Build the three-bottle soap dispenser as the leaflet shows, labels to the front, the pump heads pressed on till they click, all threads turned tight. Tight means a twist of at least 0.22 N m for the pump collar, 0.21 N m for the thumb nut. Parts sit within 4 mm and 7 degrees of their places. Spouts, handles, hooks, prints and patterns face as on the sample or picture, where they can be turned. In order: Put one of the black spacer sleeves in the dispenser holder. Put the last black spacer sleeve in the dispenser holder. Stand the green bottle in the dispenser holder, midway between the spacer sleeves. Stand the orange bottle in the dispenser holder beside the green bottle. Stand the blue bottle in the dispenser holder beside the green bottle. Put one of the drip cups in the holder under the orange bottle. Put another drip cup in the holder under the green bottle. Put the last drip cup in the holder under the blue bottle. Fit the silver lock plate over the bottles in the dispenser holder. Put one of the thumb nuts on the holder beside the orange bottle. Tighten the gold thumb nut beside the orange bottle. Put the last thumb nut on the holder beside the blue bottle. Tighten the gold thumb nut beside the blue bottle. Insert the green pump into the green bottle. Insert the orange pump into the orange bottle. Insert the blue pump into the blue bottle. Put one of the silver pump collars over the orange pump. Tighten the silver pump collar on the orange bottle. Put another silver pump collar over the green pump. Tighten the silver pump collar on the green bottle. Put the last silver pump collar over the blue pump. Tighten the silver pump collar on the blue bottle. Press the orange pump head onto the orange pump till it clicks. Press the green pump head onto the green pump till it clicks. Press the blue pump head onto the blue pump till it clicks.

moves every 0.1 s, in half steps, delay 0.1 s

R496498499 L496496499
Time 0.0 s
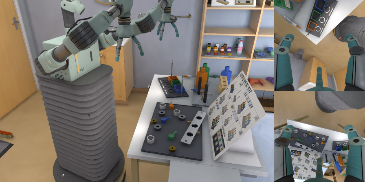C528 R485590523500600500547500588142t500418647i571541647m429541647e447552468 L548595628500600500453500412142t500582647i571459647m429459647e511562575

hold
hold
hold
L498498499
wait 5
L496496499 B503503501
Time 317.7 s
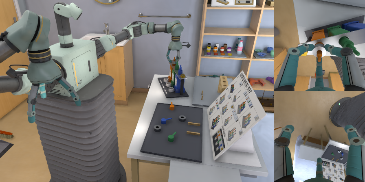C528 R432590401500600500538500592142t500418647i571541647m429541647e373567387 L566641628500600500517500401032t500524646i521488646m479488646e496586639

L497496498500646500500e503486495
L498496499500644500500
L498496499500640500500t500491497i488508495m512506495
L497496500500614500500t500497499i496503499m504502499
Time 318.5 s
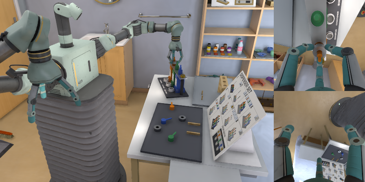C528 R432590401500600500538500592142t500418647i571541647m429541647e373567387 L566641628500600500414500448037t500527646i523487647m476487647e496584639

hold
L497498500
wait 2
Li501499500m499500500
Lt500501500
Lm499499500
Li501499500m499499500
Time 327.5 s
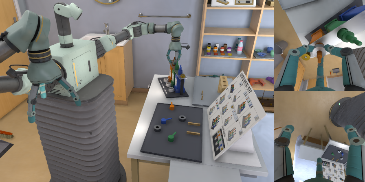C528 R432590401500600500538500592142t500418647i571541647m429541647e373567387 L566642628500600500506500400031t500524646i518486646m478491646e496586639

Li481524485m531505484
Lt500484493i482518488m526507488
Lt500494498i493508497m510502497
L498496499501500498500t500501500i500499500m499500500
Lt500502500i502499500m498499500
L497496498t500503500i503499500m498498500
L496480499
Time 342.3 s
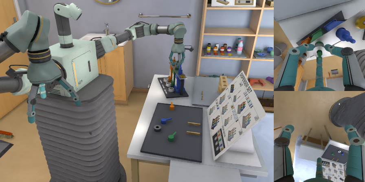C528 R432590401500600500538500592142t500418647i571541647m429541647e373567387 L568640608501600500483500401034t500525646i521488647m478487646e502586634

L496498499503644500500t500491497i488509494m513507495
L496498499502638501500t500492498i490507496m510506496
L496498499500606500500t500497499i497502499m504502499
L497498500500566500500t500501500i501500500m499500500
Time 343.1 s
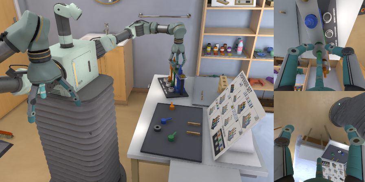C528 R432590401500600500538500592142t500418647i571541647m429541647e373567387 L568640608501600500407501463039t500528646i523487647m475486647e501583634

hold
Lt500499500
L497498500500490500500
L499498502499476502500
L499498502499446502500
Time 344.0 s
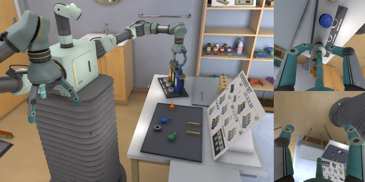C528 R432590401500600500538500592142t500418647i571541647m429541647e373567387 L568640608500600500449500414041t500528646i526485647m475486647e502585633

L497498500500356500500
L497498500500356500500
L497498500500356500500t500501500m499500500
L497496500500356500500
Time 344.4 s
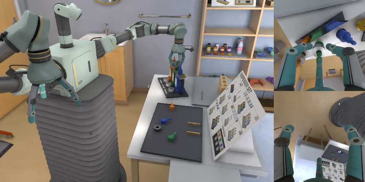C528 R432590401500600500538500592142t500418647i571541647m429541647e373567387 L568640608500600500529500404043t500529647i526485647m475485647e502586633

L497496500500354500500
L497496500500354500500
L497498500500354500500
L498498499500356500500
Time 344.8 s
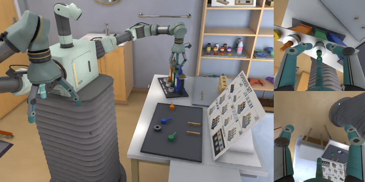C528 R432590401500600500538500592142t500418647i571541647m429541647e373567387 L568640608500600500591500458044t500530647i526485647m474485647e502588634

L498498499500356500500
L498496499500356500500
L497496500500356500500
L497496500500356500500e505504496
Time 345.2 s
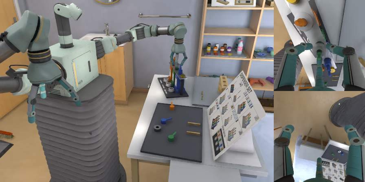C528 R432590401500600500538500592142t500418647i571541647m429541647e373567387 L568640608500600500592500539044t500530647i526485647m474485647e502590634

L497498500500356500500
L497498500500356500500
L497498500500356500500
L497498500500354500500
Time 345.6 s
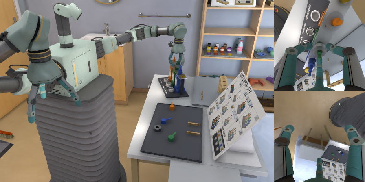C528 R432590401500600500538500592142t500418647i571541647m429541647e373567387 L568640608500600500532500595044t500530647i526485647m474485647e502591634

L497496500500354500500
L497498500500356500500
L497498500500356500500
L498498499500356500500
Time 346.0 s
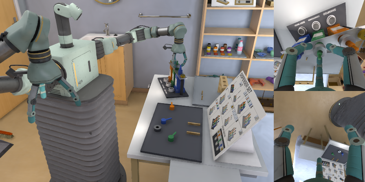C528 R432590401500600500538500592142t500418647i571541647m429541647e373567387 L568640608500600500451500587044t500530647i526485647m474485647e503594634

L498496499500356500500
L498496499500372500500t500495500i495503500m505502500
L497496500500402500500
Lt500495500i495503500
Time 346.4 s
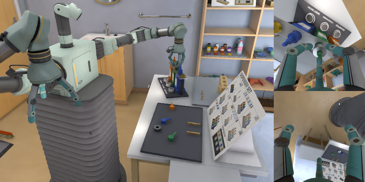C528 R432590401500600500538500592142t500418647i571541647m429541647e373567387 L568640608500600500405500530038t500527647i523487647m476486647e503596633

L497498500500492500500t500499500i495503500m500501500
L498498499500542500500i495503500m499500500
L498498499500588500500t500495498i494503497m507505497
L497498500500622500500t500490497i490506495m513507495
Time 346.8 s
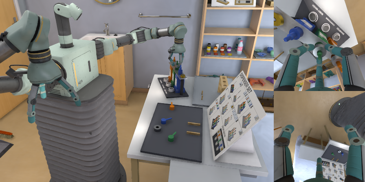C528 R432590401500600500538500592142t500418647i571541647m429541647e373567387 L568640608500600500409500541035t500526647i520488647m476487647e503595633

L497498500500638500500t500489496i490507494m515507494
L497496500500644500500
L497496500500644500500i490507495
L497496500500644500500m512507495
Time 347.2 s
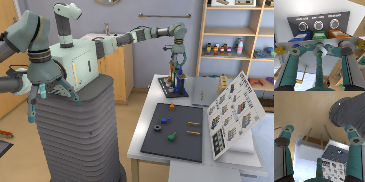C528 R432590401500600500538500592142t500418647i571541647m429541647e373567387 L568640608500600500467500594033t500525647i520488646m478487646e503594634

L497496500500644500500i490507495
L498496499500646500500
L498496499500646500500e503480495
L498498499500646500500
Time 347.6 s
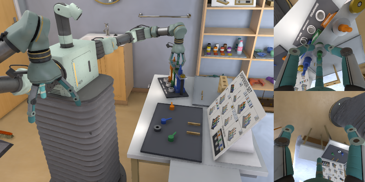C528 R432590401500600500538500592142t500418647i571541647m429541647e373567387 L568640608500600500548500588033t500525647i520488646m478487646e503592634

L498496499500644500500
L498496499500644500500
L498496499500644500500
L498496499500646500500
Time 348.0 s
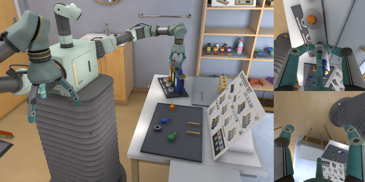C528 R432590401500600500538500592142t500418647i571541647m429541647e373567387 L568640608500600500597500523033t500525647i520488646m478487646e502589634

L497496498500646500500
L497496498500646500500
L497498498500644500500
L497496498500644500500t500489495i488509494m513508494
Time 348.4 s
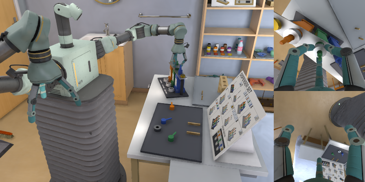C528 R432590401500600500538500592142t500418647i571541647m429541647e373567387 L568640608500600500582500443033t500525647i520488646m479487646e502588634

L496496499500644500500t500487495i486510493m515509493
L496496499500646500500i484511492m516510493
L496496499498646499500t500486495
L496496499499644502500t500488495i487509493m513508494
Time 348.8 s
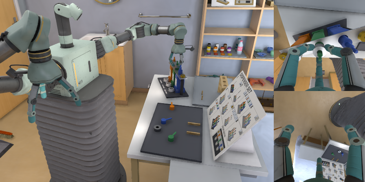C528 R432590401500600500538500592142t500418647i571541647m429541647e373567387 L568641608500600500512500401032t500524646i521489646m479487646e502586634

L496496499499644502500t500490496i488508494m511507495
L497496498500644500500t500488495i486509493m512509494
L497496498498646499500t500487495i485510492m514510493
L496496499500628500500t500493498i492505497m507505497
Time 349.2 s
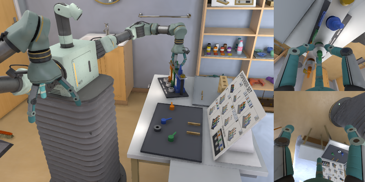C528 R432590401500600500538500592142t500418647i571541647m429541647e373567387 L568641608500600500435500424032t500524646i521488646m479487646e502585633

L497496500500598500500t500501500i500501500m501500500
L497496500500562500500t500502500i502500500m499499500
Lt500503500i503499500m498499500
L497498500500512500500t500503500i504499500m498498500
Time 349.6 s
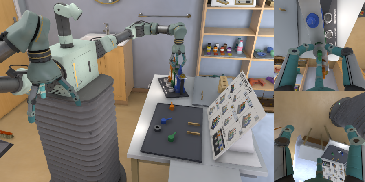C528 R432590401500600500538500592142t500418647i571541647m429541647e373567387 L568641608500600500408500461037t500527647i523487647m477486647e502584633

Lt500503500i503499500m498498500
hold
Li501499500m499500500
L497496500500498500500
L497496500500484500500
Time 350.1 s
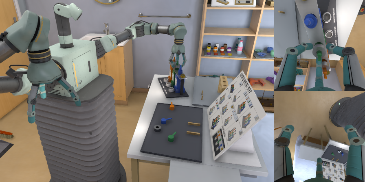C528 R432590401500600500538500592142t500418647i571541647m429541647e373567387 L568641608500600500407500462043t500530647i526486647m475484647e502584633

L497496500500464500500
L497496500500426500500i500499500
L497496500500392500500e502498497
L498498499500368500500
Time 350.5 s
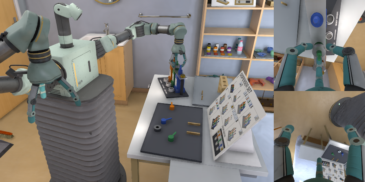C528 R432590401500600500538500592142t500418647i571541647m429541647e373567387 L568640608500600500426500433043t500530647i526485647m475485647e502585633

L498498499500360500500m499500500
L498498499500356500500
L497496500500356500500
L496496502500356500500
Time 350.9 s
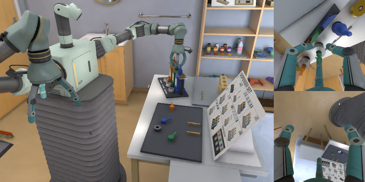C528 R432590401500600500538500592142t500418647i571541647m429541647e373567387 L568641608499600500499500400043t500530647i526485647m474485647e502586633

L497496500501356498500
L497498500501356498500
L498498499500354500500
L497498500500354500500
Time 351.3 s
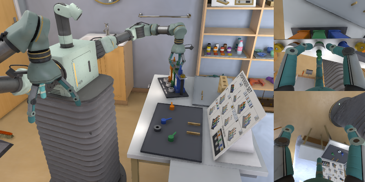C528 R432590401500600500538500592142t500418647i571541647m429541647e373567387 L568640608500600500573500432044t500530647i526485647m474485647e502587634

L497498500500356500500
L497496500500356500500
L497498500500356500500
L498496499500356500500
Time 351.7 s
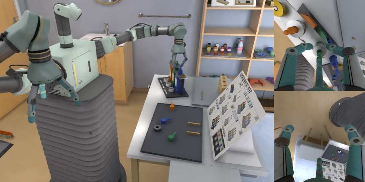C528 R432590401500600500538500592142t500418647i571541647m429541647e373567387 L568640608500600500600500509044t500530647i526485647m474485647e502589634

L497498500500356500500
L498496499500356500500
L497498500500354500500
L497498500500354500500
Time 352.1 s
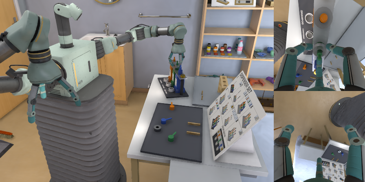C528 R432590401500600500538500592142t500418647i571541647m429541647e373567387 L568640608500600500560500580044t500530647i526485647m474485647e503591634

L497498500500356500500e505506496
L497498500500356500500
L497496500500356500500
L497498500500354500500
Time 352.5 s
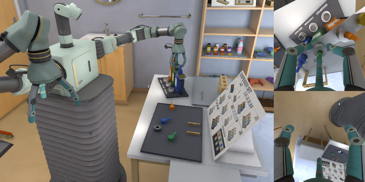C528 R432590401500600500538500592142t500418647i571541647m429541647e373567387 L568641608500600500481500598044t500530647i526485647m474485647e503593634

L497496500500356500500
L498498499500356500500
L498496499500360500500t500495500i496503500m504503500
L500498500500386500500i495503500m505503500
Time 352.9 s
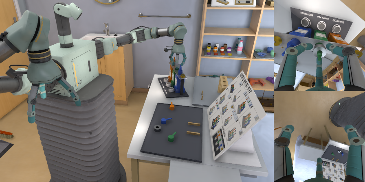C528 R432590401500600500538500592142t500418647i571541647m429541647e373567387 L568641608500600500414500552042t500529647i525485647m474485647e503595633

L497498500500422500500t500495500m505503500
L497498500500472500500t500499500i495503500m501501500
L497498500500516500500t500496498i495502498m504503498
L497498500498566499500t500491497i489506495m510507495
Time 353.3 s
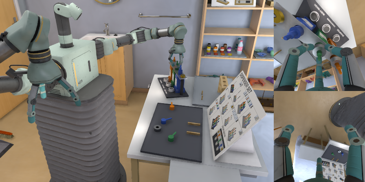C528 R432590401500600500538500592142t500418647i571541647m429541647e373567387 L568641608500600500403500525035t500526647i521487647m477486647e503596633

L497498500498606499500t500487495i485509492m516510492
L497496500500632500500t500490496i489508494m513507494
L498496499500642500500i490508495m514506495
L498496499500644500500
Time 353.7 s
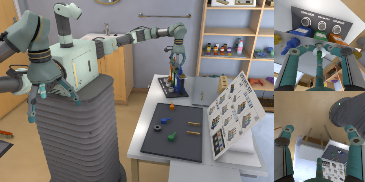C528 R432590401500600500538500592142t500418647i571541647m429541647e373567387 L568641608500600500440500580033t500524646i520487646m477488646e503594634

L498496499500644500500t500490496m514506494
L498496499500644500500i489508494m514506494
L498496499500646500500t500489496i488509494m515507494
L498496499498646499500
